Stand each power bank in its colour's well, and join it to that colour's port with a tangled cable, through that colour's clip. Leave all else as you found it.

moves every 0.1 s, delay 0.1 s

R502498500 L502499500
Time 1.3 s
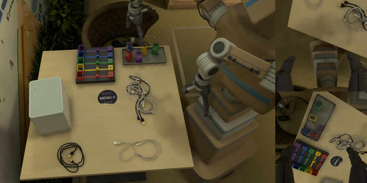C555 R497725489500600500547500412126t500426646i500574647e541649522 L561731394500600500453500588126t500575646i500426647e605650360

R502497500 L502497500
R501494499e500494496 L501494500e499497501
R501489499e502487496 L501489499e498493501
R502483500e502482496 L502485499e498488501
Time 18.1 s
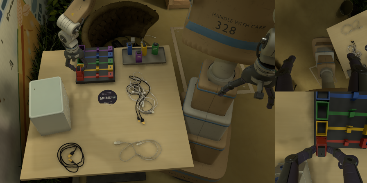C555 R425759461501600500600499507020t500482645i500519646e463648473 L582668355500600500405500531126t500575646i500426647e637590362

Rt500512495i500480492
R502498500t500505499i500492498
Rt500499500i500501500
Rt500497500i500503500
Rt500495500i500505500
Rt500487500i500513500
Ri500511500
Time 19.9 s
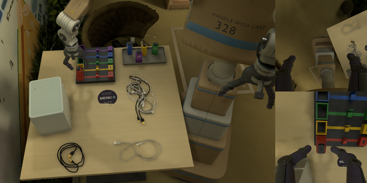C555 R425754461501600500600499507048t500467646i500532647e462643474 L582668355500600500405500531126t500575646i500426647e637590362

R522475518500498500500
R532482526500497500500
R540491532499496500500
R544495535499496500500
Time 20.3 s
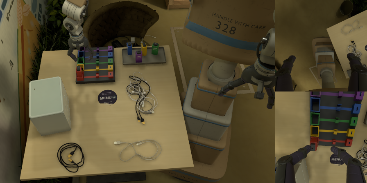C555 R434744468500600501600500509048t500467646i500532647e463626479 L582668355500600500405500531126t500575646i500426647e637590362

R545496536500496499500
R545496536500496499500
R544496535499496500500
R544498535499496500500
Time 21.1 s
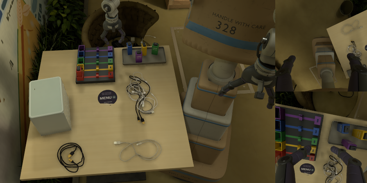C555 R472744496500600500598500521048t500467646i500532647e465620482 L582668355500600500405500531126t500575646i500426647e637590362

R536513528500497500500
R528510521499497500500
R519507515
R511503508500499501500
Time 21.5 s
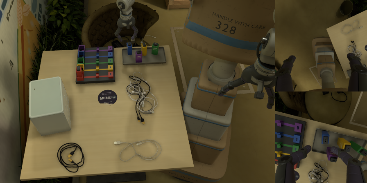C555 R486750507500600500596500526048t500467646i500532647e464637484 L582668355500600500405500531126t500575646i500426647e637590362

hold
R501499500500500500500
hold
Rt500504500i500495500
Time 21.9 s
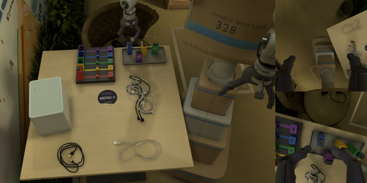C555 R490751510500600500596500528048t500467646i500532647e465640484 L582668355500600500405500531126t500575646i500426647e637590362

R501505500500501500500t500505500
R501512501500502500500i500495500
R501519501500503500500t500505500i500495500
R500523501500503500500t500505500i500495500
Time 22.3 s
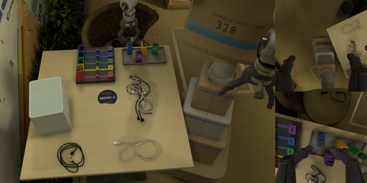C555 R490754510500600500596500526039t500471646i500528647e465643484 L582668355500600500405500531126t500575646i500426647e637590362

R500521500500502500500t500505500i500495500
R501516501t500505500i500495500
R502508501t500505500i500495500
R502502500t500505500i500495500
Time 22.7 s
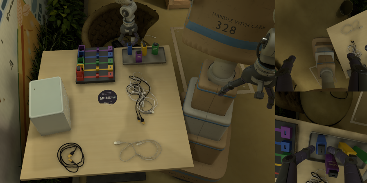C555 R489763510500600500597500523028t500477646i500522647e467651484 L582668355500600500405500531126t500575646i500426647e637590362

Rt500502500i500495500
Rt500503499i500495498
R501499501t500509497i500486495
Rt500515494i500479491
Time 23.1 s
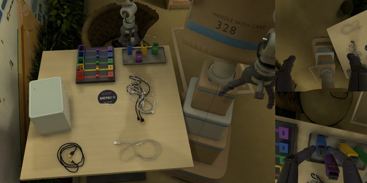C555 R490764510500600500597500523022t500480646i500519646e467651484 L582668355500600500405500531126t500575646i500426647e637590362

Rt500516493i500477490
Rt500517493i500476489
Ri500476490
R501494501t500516494
R500488500
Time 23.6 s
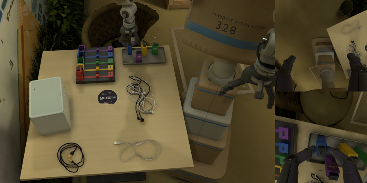C555 R490764510500600500597500523020t500481645i500518646e467651484 L582668355500600500405500531126t500575646i500426647e637590362

R497478499
R492470498500501500500
R479470495500502500500
R464473492500503500500
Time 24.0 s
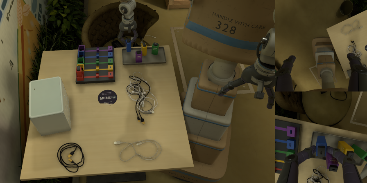C555 R488756510500600500597500523020t500481646i500518646e465643484 L582668355500600500405500531126t500575646i500426647e637590362

R454478490500503500500
R448481489500503500500e499470492
R446485488500504500500e500478493
R446488488500504500500
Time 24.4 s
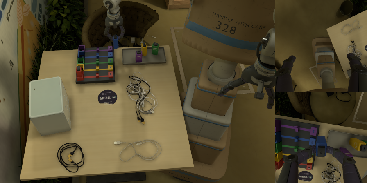C555 R468747506500600500598500519020t500481646i500518646e464626482 L582668355500600500405500531126t500575646i500426647e637590362

R444493487500504500500
R444497487500504501500
R446501487500504501500
R449503488500504501500
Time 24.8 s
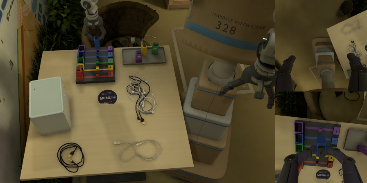C555 R443744501501600500599499512020t500481646i500518646e464624481 L582668355500600500405500531126t500575646i500426647e637590362

R459506491500503501500
R472509494500502501500
R485509497
R495508499
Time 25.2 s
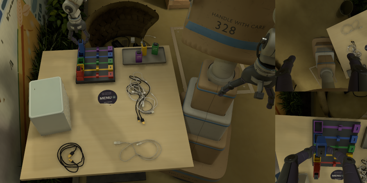C555 R424747497501600500600499507020t500481646i500518646e463635480 L582668355500600500405500531126t500575646i500426647e637590362

hold
hold
hold
R502500501
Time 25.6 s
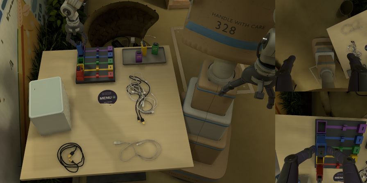C555 R422750496500600500600500507020t500481646i500518646e463638480 L582668355500600500405500531126t500575646i500426647e637590362

R501502501500501501500
R501503501
R502503500499500501500
R502504500499500501500
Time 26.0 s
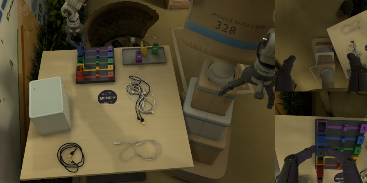C555 R422751496500600500600500506020t500481646i500518646e463640480 L582668355500600500405500531126t500575646i500426647e637590362

R502504501
R502504501
R501503500
R501503500
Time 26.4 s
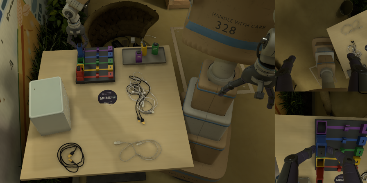C555 R423754496499600500600501506020t500481646i500518646e464642480 L582668355500600500405500531126t500575646i500426647e637590362

R502504500
R501504500
R501503500
R502503501
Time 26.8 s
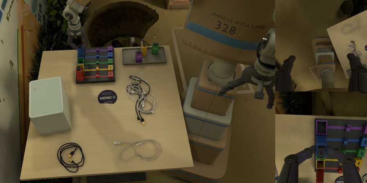C555 R422756496499600499600501506020t500481646i500518646e464645480 L582668355500600500405500531126t500575646i500426647e637590362

R501504501
R501504501
R502504501
R502503501
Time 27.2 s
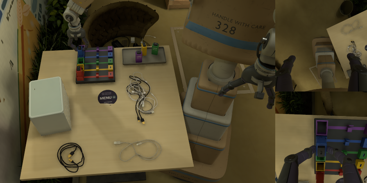C555 R422759496499600499600501506020t500481646i500518646e465648480 L582668355500600500405500531126t500575646i500426647e637590362

R502503501
R502498501
hold
hold
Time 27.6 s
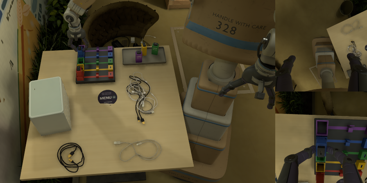C555 R422759496499600499600501506020t500481646i500518646e465649480 L583668355500600500405500531126t500575646i500426647e637590362

hold
hold
hold
Rt500508497i500488496
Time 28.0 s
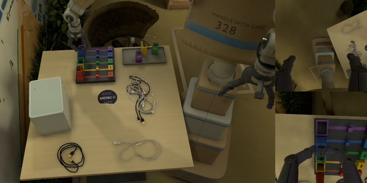C555 R422759496499600499600501506021t500481646i500518646e465649480 L582668355500600500405500531126t500575646i500426647e637590362

Rt500501500i500499500
Rt500498500i500502500
Rt500496500i500504500
Rt500490500i500510500
Rt500487500i500513500
Rt500491500i500510500
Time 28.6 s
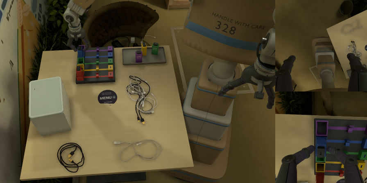C555 R422760496499600500600501506035t500473646i500525647e465649480 L582668355500600500405500531126t500575646i500426647e637590362

Ri500505500
hold
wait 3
R502495500
R502490500
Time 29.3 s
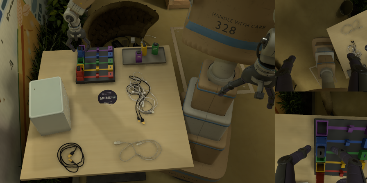C555 R422760496499600499600501506048t500467646i500532647e465649480 L582668355500600500405500531126t500575646i500426647e637590362

R502482501
R504473501500501500500
R511470500500505500500
R521471500500511500500
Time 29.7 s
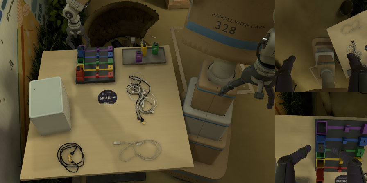C555 R423753497499600500600501506048t500467646i500532647e463641480 L582668355500600500405500531126t500575646i500426647e637590362

R534478500500517499500
R546487500499522499500
R553494500499526499500
R556496500499528499500
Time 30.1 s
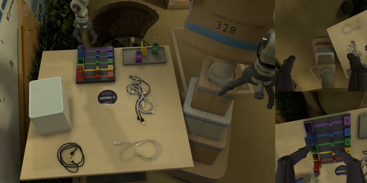C555 R436744496498600500598502481048t500467646i500532647e464624480 L582668355500600500405500531126t500575646i500426647e637590362

R558496500500529499500
R557496500500528499500
R557498500499527499500
R556501501499527499500
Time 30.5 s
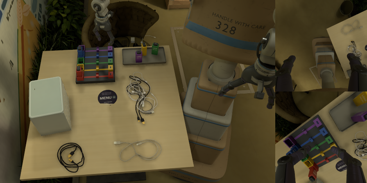C555 R461743495498600501581502442048t500467646i500532647e465617481 L582668355500600500405500531126t500575646i500426647e637590362

R554505500499528499500
R554509500500528499500
R553512500500527499500
R548514501500525499500
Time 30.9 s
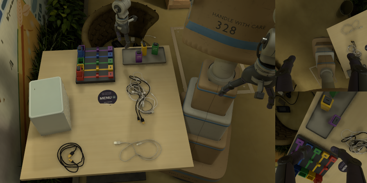C555 R485745494499600500550501413048t500467646i500532647e465624483 L582668355500600500405500531126t500575646i500426647e637590362

R540512501500520500500
R530508501500515500500
R517504501499509500500
R508502500
